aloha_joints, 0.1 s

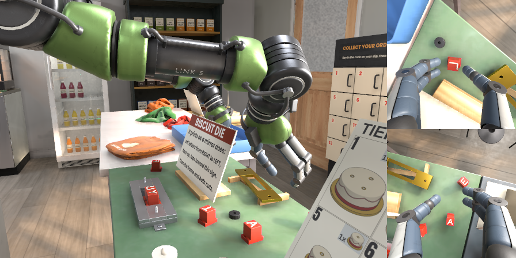R joints -3 11 72 45 -81 47, 585 -96 120, 43 18 -88, 48 -88 5, 41, tips 0 -30 145, 12 29 147, -12 29 147. L joints 10 6 72 29 -57 106, 531 283 59, 3 19 -98, 65 -75 -12, 42, tips 0 30 145, 12 -29 147, -12 -29 147. Torso joints 803. Base. Camera 344 -605 328, 12 97 -21, 99 -12 -2
[0.182, 0.101, 1.259, 0.512, -0.998, 1.842, 0.33, 0.000, 0.030, 0.145, 0.012, -0.029, 0.147, -0.012, -0.029, 0.147, -0.050, 0.185, 1.257, 0.787, -1.422, 0.814, 0.33, 0.000, -0.030, 0.145, 0.012, 0.029, 0.147, -0.012, 0.029, 0.147, 0.803, 0.000, 0.000, 0.000]

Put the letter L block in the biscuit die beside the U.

[0.182, 0.101, 1.260, 0.512, -0.999, 1.842, 0.33, 0.000, 0.030, 0.145, 0.012, -0.029, 0.147, -0.012, -0.029, 0.147, -0.056, 0.178, 1.252, 0.796, -1.354, 0.851, 0.33, 0.000, -0.030, 0.145, 0.012, 0.029, 0.147, -0.012, 0.029, 0.147, 0.803, 0.000, 0.000, 0.000]
